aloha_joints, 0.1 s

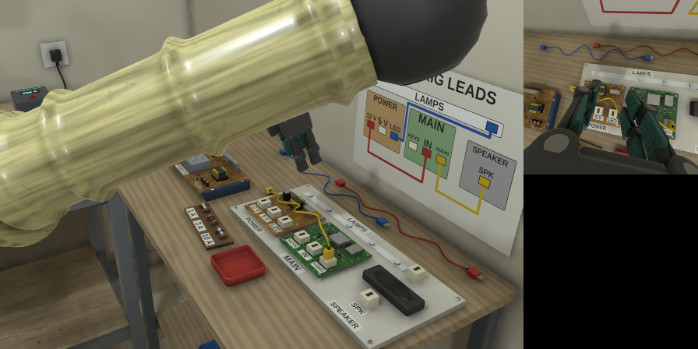R joints 152 62 18 121 79 53 100, 695 -447 190, 45 -11 -88, -67 -70 -26, 41. Torso joints 670. Base. Camera -207 -727 645, 82 33 -47, 37 -93 -1
[2.658, 1.079, 0.321, 2.109, 1.374, 0.927, 1.743, 0.37, 0.670, 0.000, 0.000, 0.000]

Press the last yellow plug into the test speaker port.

[2.584, 1.077, 0.388, 2.083, 1.375, 0.874, 2.032, 0.37, 0.670, 0.000, 0.000, 0.000]
